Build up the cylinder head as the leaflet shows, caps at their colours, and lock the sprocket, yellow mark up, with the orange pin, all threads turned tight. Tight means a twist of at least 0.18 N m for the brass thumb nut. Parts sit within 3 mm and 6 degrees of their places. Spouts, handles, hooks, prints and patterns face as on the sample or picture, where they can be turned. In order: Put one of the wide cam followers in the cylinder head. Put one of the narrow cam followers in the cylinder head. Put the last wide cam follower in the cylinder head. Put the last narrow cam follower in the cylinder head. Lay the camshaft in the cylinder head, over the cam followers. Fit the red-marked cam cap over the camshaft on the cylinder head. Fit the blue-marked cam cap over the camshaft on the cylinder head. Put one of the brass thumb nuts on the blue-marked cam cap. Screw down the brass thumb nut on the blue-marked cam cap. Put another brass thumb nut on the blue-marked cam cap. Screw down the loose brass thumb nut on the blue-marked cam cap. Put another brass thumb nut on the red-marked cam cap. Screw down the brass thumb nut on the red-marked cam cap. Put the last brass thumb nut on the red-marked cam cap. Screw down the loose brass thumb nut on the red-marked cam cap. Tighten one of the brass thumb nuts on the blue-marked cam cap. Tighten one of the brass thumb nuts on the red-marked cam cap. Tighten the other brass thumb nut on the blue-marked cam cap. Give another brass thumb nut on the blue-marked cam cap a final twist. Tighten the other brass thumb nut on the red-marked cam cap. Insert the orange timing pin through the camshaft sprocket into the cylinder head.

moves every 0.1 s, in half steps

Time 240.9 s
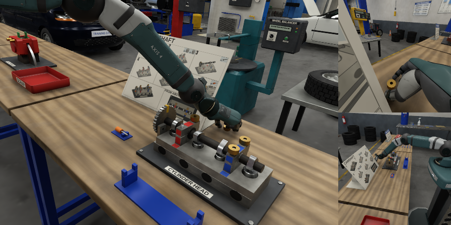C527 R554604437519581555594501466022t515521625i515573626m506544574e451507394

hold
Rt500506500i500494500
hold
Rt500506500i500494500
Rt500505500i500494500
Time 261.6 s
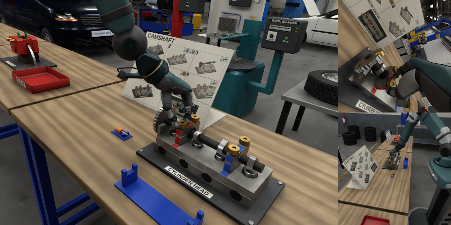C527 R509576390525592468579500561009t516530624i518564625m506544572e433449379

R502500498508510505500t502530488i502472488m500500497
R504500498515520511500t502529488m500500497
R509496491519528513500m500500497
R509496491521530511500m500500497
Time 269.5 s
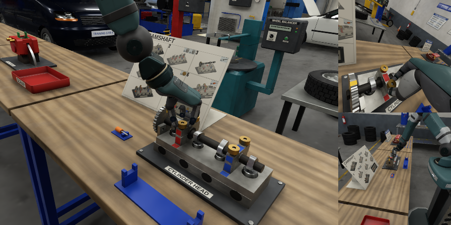C527 R510576390504598520599500485008t511530623i515562625m507544565e434450375

R496500494524530496500
R494502494524530494500t510528489m500501498
R494502494525528492500
R494502494525526492500
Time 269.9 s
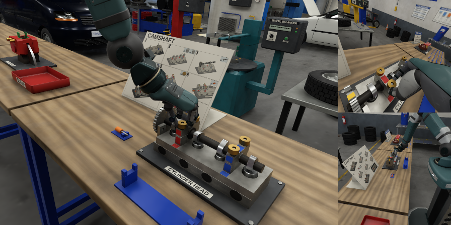C527 R510576389513593534594500466008t510531623i515563625m507544563e434450374

R492502493525526490500t512527489i505472487
R492504493525526488500
R492504493525524486500
R496502496517514491500t514525490i503471487
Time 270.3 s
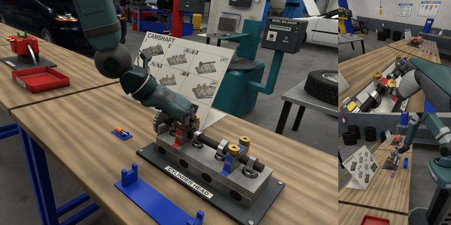C527 R509576389529583548586500448007t510533622i518564626m507545562e436452374

R498500496506506496500
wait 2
Rt512519494i503477491
Rt504507499i500492498
Rt500499500i500501500
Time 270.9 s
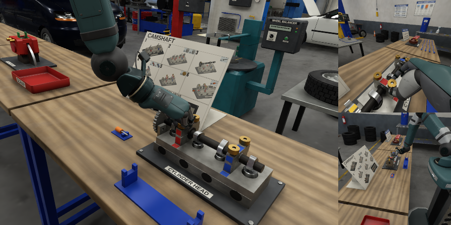C527 R509576389531581549584500446008t509532623i517565626m507545562e436453374

R500502496t500497500i499503500
R500502496t501495500i500505500
Rt504492501i500505499m500499505
Rt505493501i499504499m500499506
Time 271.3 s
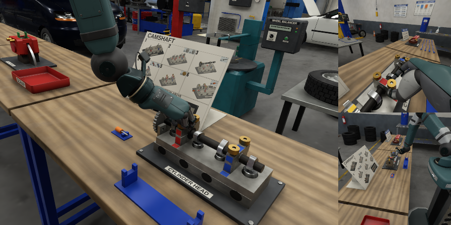C527 R509576389531581549584500446016t511526623i517570626m507544565e437453374

Ri499501499m499501507
Rt503499501m499500506
Ri499499500m500500505
Rt501500501m500500502
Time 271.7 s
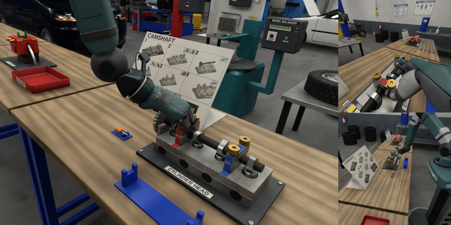C527 R509576389532581549584500446019t515523624i515571625m506544572e437453374

Rm500500502
Rm500500502
R500496500t500498500i500502500
R498474496498500502500
R501452490496498504500
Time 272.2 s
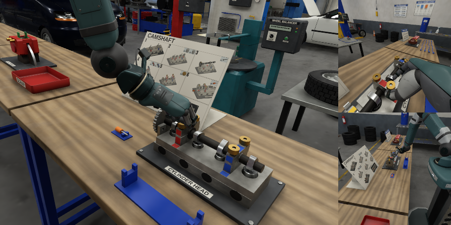C527 R509573388531582549584500446022t515522624i515573625m506544574e435451373

R515452481485492507500
R530468476477484512500
R540482475473480514500
R542488473473478514500
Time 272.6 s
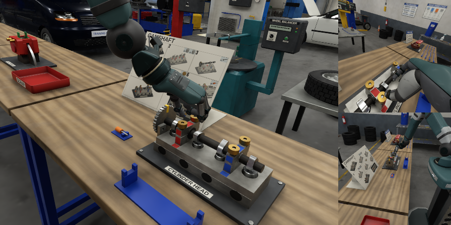C527 R515567383518591537590500456022t515521624i515573625m506544574e431446371

R542492471473476512500
R540496471473476510500
R540498471473474508500
R542500471473474508500
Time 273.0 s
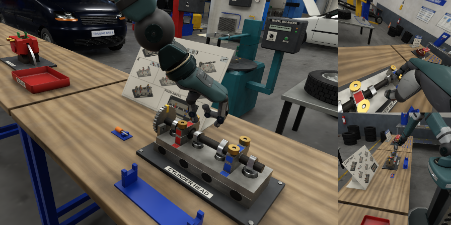C527 R522566377507597523596500472022t515521624i515573625m506544574e433449369

R540502469476474506500
R540504469476472504500
R540508471476472502500
R540510473476472500500
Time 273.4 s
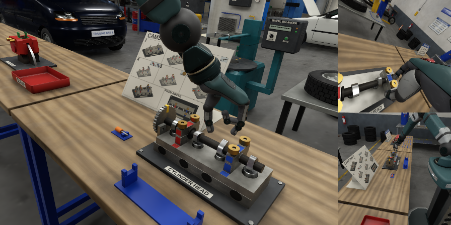C527 R531567370500600505600500492022t515521624i515573625m506544574e438454367

R536520472476472498500
R534528474478476499500
R521536483486484499500
R508536495
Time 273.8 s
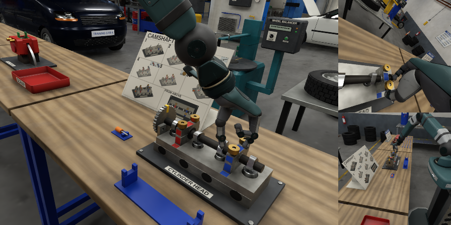C527 R538574365501600490600500510022t515521624i515573625m506544574e443462365

R500522500
hold
R500500500
hold
Rt501506500i500496500
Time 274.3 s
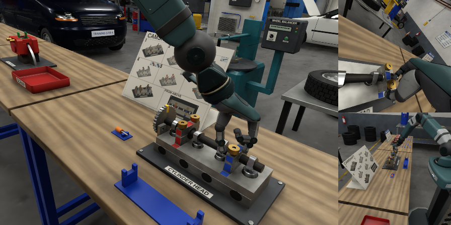C527 R538576365501600491600500509022t515521624i515573625m506544574e444463365

hold
Ri500496500
Rt500504500i500496500
Rt500504500i500496500
Rt500504500i500496500
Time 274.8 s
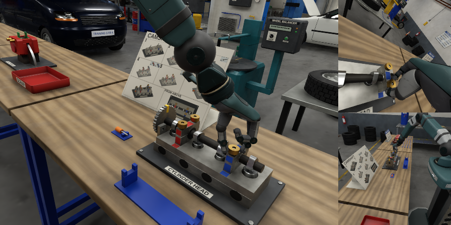C527 R538576365501600491600500509014t515527624i515568625m506544574e444463365

Rt500499500i500496500
Rt500501500i499500500
Rt501512497i502490497m500500499
Rt502524492i503480493m500500497
R500500498502502500500t503528490i504476491
R500500498508512501500t503526490m500500497
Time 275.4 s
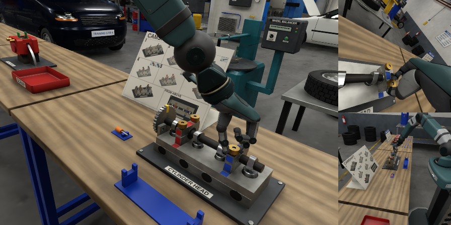C527 R538576365501600491600500509009t514530624i516564625m506544572e444464365

R500498496516524501500t504529488i504474489m500500497
R500498494522530499500t505530488i504473489m500500497
R500500494522532497500t506529488i503472488m500500497
R500498496522530497500t507529488m500500497
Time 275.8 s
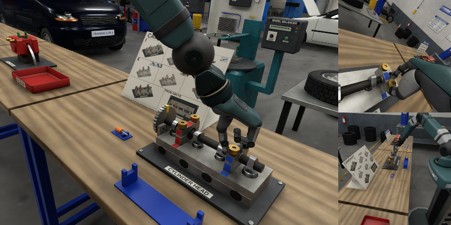C527 R538576365501600507599500486007t511531624i519563625m506544568e444463364

R498498496520530497500t508527490i498476490m500500497
R499500492522530496500t512528489i502475489m500500497
R497500488522530494500t514530488i504473489m500500497
R495500486523530492500i505474489m500500497
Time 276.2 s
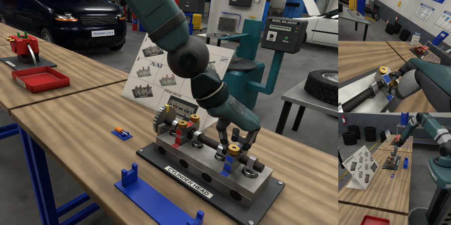C527 R538576366507598520595500469007t514532624i516563625m507544565e444463364

R493500483523530490500m500501498
R493500483523530490500
R491500483523530490500
R491500481523528488500
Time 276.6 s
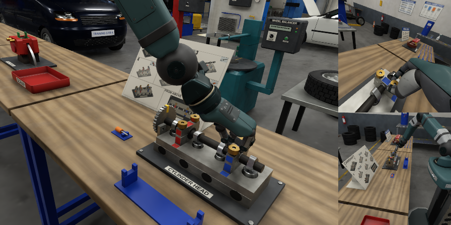C527 R538576366522591534585500448001t520537623i516561624m507545563e443462363

R487502481523528486500t502525489
R483500481523526484500
R483502481521524483500
R485500481515516491500
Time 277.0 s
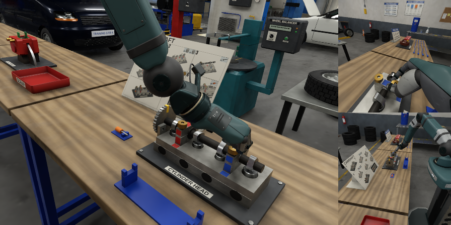C527 R539576366538582543576499435000t520537623i517560624m507545563e444463363

Rt499526489i504474488
hold
hold
Rt499513495i501488495
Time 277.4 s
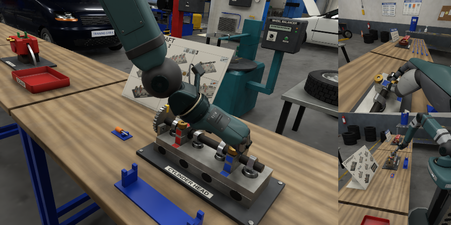C527 R539576366539581544575500434000t520537623i518558624m507545563e444463363

Rt500500499i499501500
Rt500498499i499504500
Rt499497500i499505500
Rt497492500i499506500m500499503
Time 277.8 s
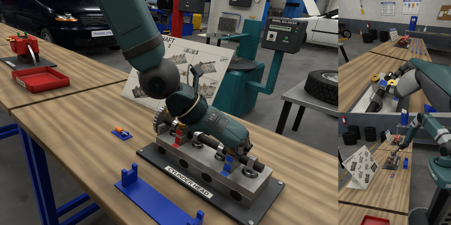C527 R537576364539581543574500433009t522530624i518564625m507545563e444463362

Rt494493500i498508500m500499507
R498500498t492493500i497509500m500498507
Rt493492500i498507500m500499507
R498500502t497496500i499502500m500500505
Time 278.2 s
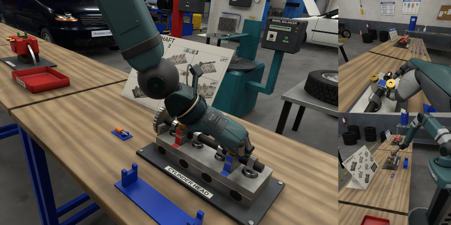C527 R537576364539581543574500433023t514521624i515574625m507543571e443463362

R498500502498498500500t500499500i500498500
R502498500489490507500t501502500m500500502
R504498500483482515500
R504496500479478517500
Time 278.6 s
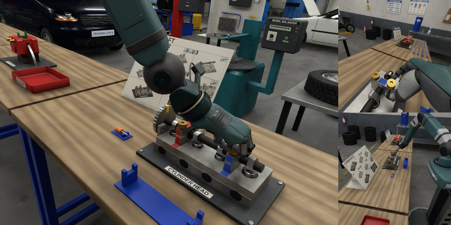C527 R537576364530587539580500440021t515522624i515572625m507543574e443462362

R504496500477476516500
R504498502477474514500
R504500502477474512500
R506498504477472510500
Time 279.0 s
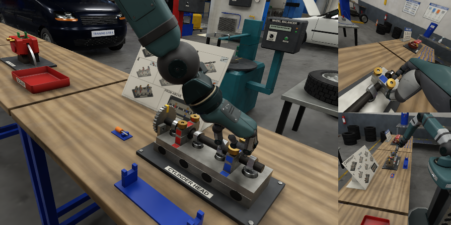C527 R537576364514595528590499456021t515522624i515572625m507543574e443462363

R504498504477472510500
R502498504479472509500
R502498504480472507500
R504498504480470507500
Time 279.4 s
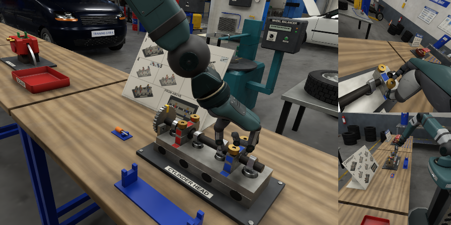C527 R537576364504599514597500476021t515522624i515572625m507543574e443463363

R504500504478470504500
R502500504480470503500
R500500504480470503500
R500500504478470501500
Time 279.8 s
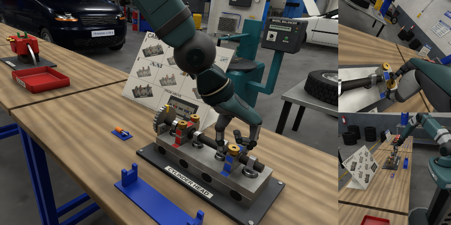C527 R538576364500600498600500499021t515522624i515572625m507543574e444463364

R500500504480472499500
R500500504488482499500
hold
hold
